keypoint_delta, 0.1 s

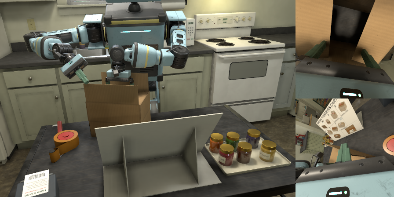R -285 311 958, 60 55 -58, -78 56 -29, 0. L -152 423 1077, 0 100 0, -97 0 24, 110. Base. Camera 1362, -1 39 92, 100 3 0

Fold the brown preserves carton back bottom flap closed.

R509515516500498500500498499 L500503500500499500500499500
